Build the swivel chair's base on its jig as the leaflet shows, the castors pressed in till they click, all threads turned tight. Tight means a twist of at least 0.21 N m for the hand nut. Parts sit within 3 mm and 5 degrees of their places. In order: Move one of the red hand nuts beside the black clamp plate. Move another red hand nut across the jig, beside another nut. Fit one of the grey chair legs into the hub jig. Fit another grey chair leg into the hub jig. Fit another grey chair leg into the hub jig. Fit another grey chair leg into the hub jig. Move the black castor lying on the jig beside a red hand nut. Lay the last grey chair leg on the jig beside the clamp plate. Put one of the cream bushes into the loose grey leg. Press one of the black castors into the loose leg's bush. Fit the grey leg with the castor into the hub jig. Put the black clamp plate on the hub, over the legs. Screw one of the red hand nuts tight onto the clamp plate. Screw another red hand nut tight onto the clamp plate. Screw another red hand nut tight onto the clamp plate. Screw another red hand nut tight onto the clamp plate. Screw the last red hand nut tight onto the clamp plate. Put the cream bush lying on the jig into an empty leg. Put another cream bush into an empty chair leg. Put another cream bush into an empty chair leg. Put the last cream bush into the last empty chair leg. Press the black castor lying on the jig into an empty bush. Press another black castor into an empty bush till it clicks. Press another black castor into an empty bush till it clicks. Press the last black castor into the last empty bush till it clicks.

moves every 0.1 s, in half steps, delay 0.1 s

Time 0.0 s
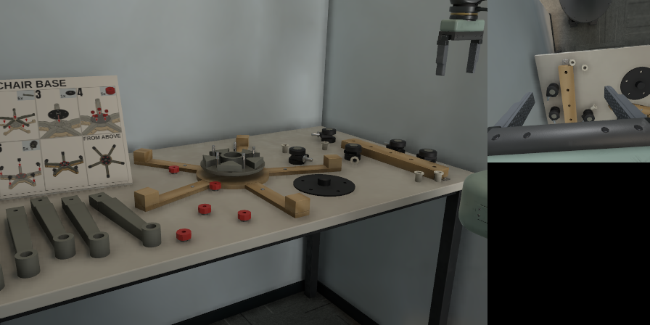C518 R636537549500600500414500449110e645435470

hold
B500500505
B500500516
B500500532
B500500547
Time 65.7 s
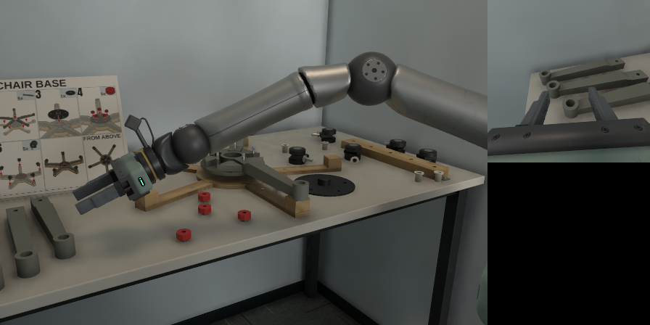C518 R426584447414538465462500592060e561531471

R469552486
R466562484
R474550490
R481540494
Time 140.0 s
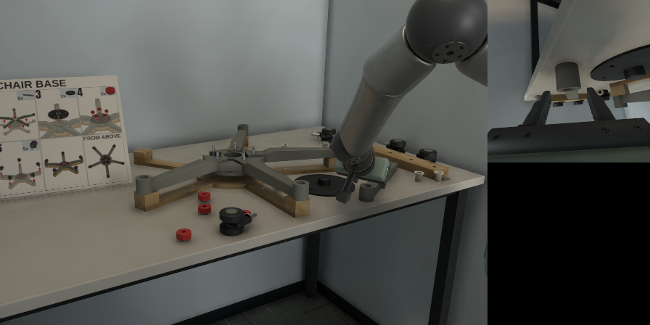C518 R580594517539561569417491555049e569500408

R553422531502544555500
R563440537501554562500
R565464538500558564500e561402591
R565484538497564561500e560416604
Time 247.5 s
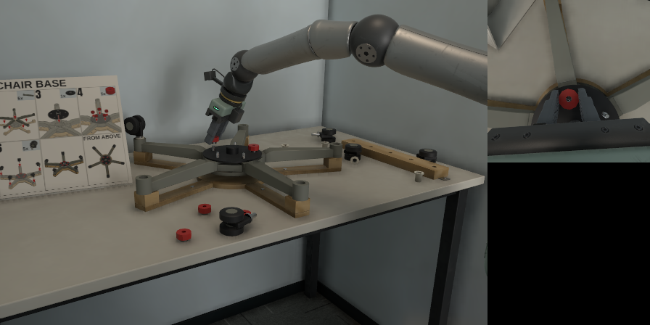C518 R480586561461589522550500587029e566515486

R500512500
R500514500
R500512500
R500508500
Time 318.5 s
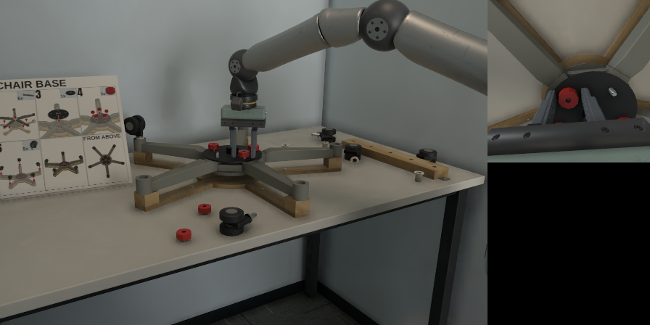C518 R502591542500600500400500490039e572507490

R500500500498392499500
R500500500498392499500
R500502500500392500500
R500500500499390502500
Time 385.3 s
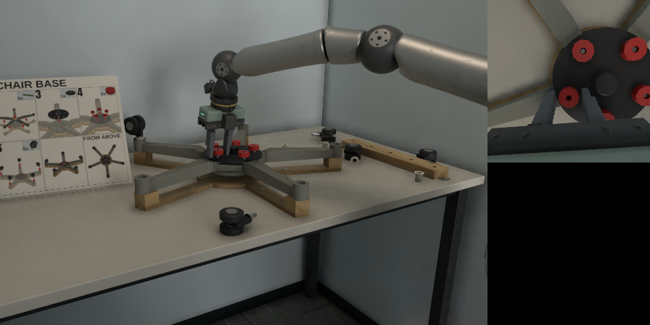C518 R485590544488599513583503555029e574519501

hold
R500500500499506502500
R500500500495544506500
R500500500491584511500e498500499
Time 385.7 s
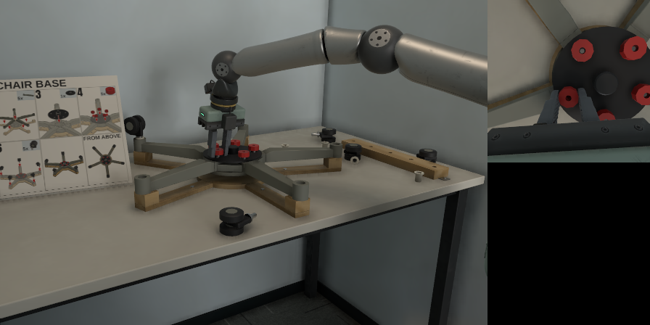C518 R485590544489599513587503550028e573519500

R498500499487602515500
R500500500487604518500
R500498500488604516500
R502498501487606515500
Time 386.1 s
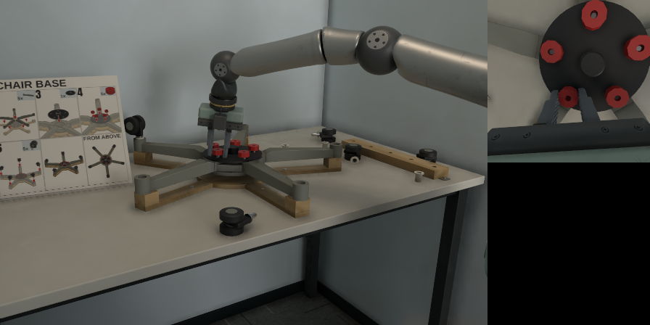C518 R485590544489599513596514476029e573519499

R503498500487606515500
R503498500490604515500
R503498500488604514500
R504498498488606514500
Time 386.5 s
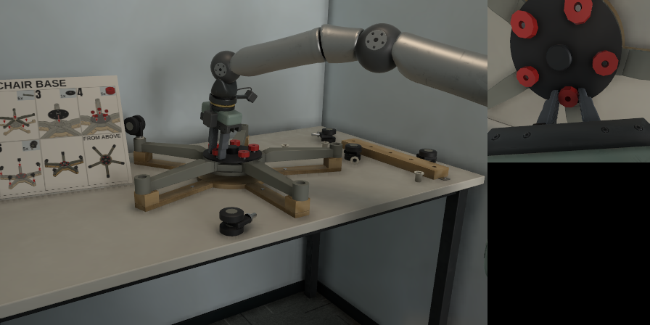C518 R485590544488598513548517414029e572518497

R504498498488606514500
R504500498487604512500
R505500497485604514500
R504500495485606514500
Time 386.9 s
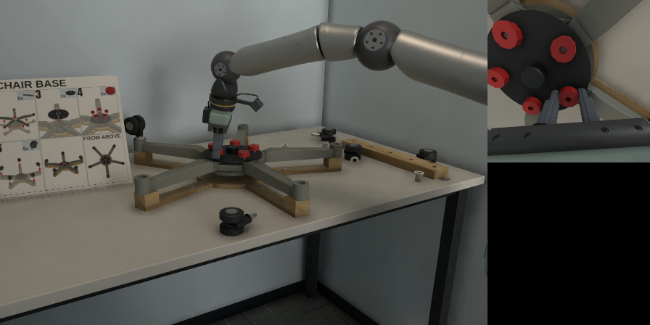C518 R485590545488598513471509405029e571517495

R504500495487606512500
R504500495487604512500
R502500494485604514500e498498499
R501500496484606515500
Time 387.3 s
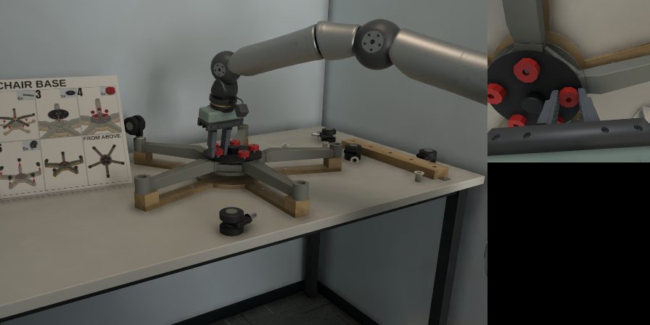C518 R485590545489598514411497455028e569517493

R501498496485604517500
R501498496485604517500
R501498496485606517500
R501498496487606515500
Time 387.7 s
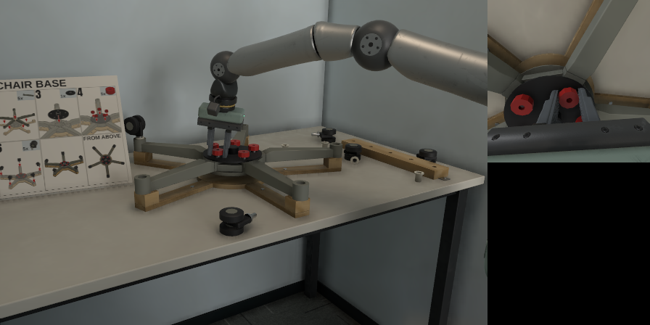C518 R485590544489599513406486532029e568517492

R500498497488604516500
R500498497488604516500
R501498496487606515500
R501498496488606514500
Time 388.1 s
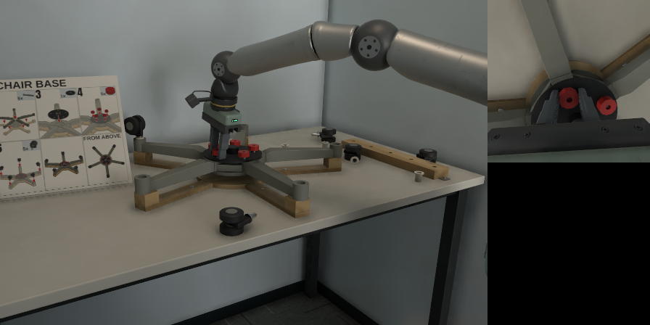C518 R485590544488598513460484590029e567516489

R501498496488604514500
R500498497488596514500
R500498497492560509500
R500498497497522503500
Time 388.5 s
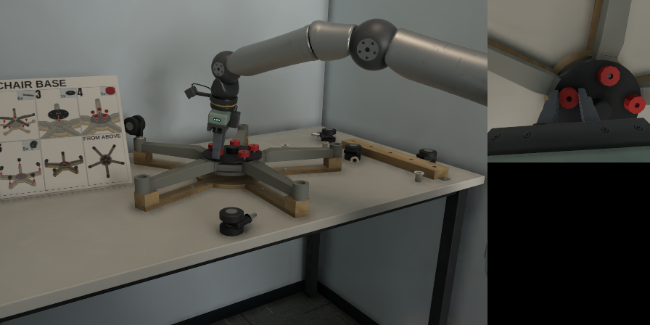C518 R485590544488598513531491595029e566516487

hold
hold
R501500496500500500511
hold
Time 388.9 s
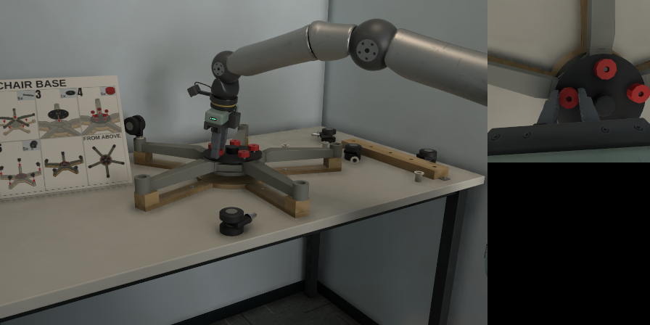C518 R485590544488598513535492593028e566516487

hold
hold
R499500502501494498500
R500500500505454494500
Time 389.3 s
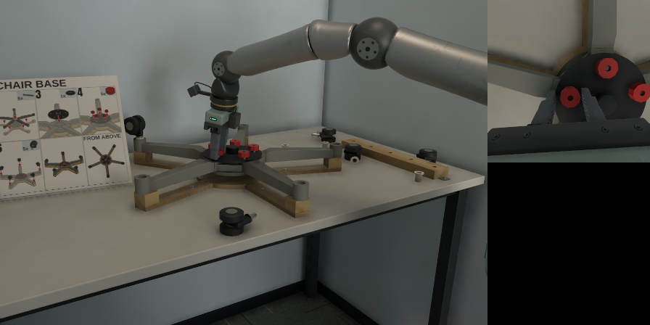C518 R485590544488598513535492593039e566516487

R500500500509414489500
R502498501512398486500
R500500500513394485500
R500500500512392486500
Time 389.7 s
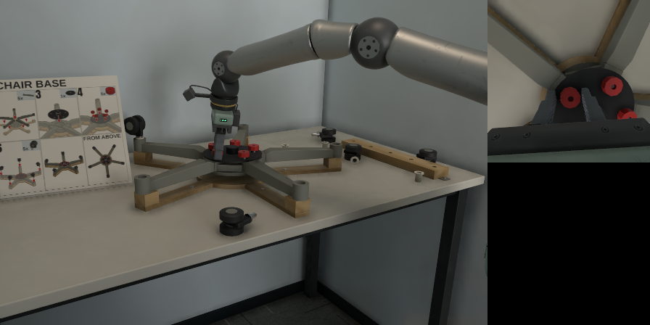C518 R485590544488598513471484594039e567516489

R500500500512392486500
R502500501512394486500
R500500500512394486500
R500500500513392485500
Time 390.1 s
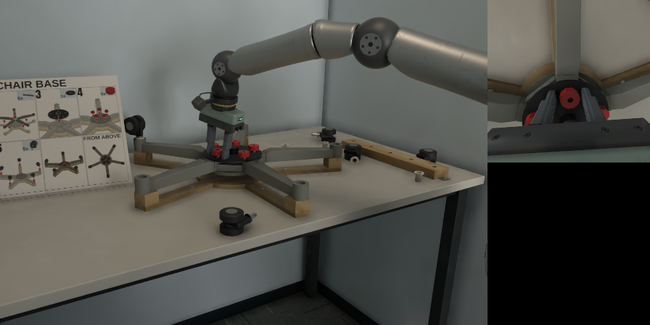C518 R485590544488599513410484541039e569516491

R500500500513392485500e508504515
R500500500512394486500
R500500500512394486500
R498500499512394486500
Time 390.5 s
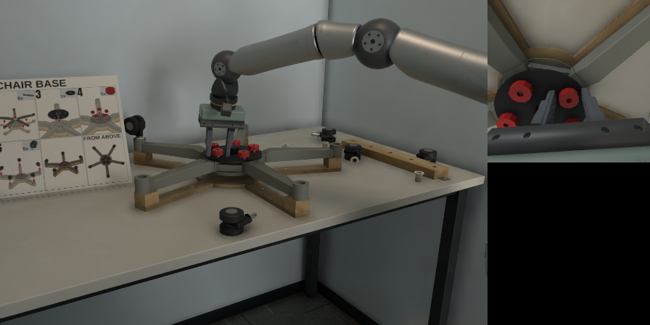C518 R485590544488598513409494460039e570516494

R500502500512394486500
R502500501512392486500
R500500500512392486500
R498500499513394488500
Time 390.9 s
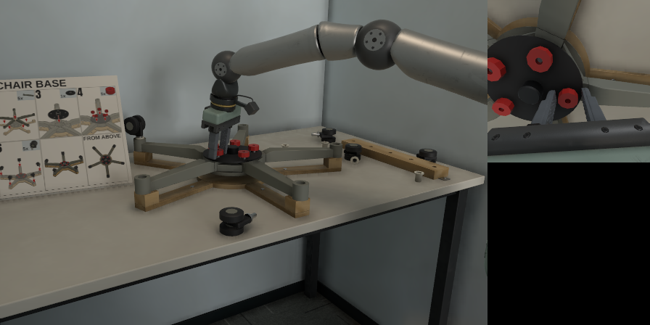C518 R485590544488599512458506409039e571517496

R500500500515394486500
R502498501515392486500
R500500500512392486500
R500500500512394486500
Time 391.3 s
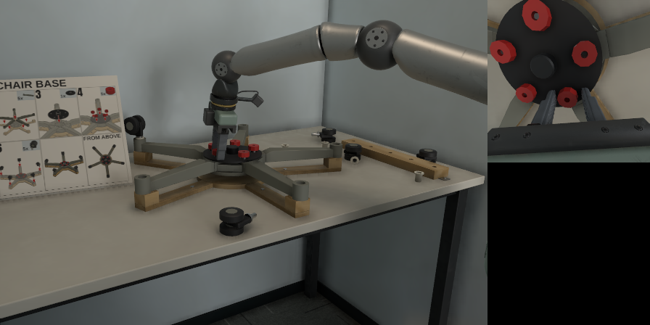C518 R485590544488598513549517414039e573517498

R500502500513394485500
R500500500513394485500
R500500500511402488500
R500500500507438492500
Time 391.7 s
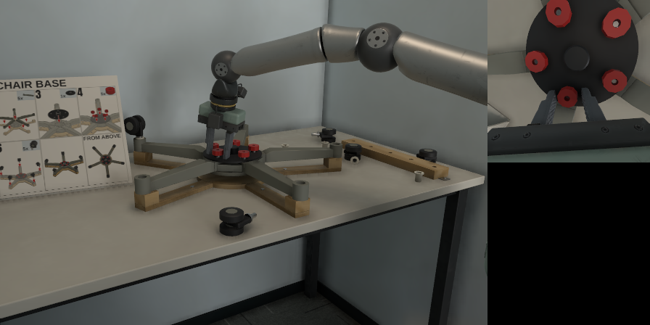C518 R485590544489599513597514478039e573519499

hold
hold
R500500500502500501461
hold
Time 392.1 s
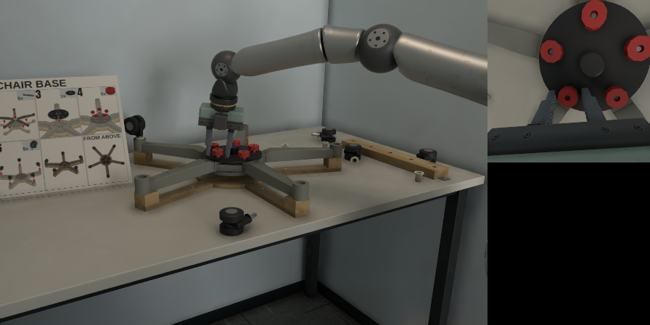C518 R485590544489599513599512496039e573518500

hold
hold
R502500501497508500500
R502500501493546505500
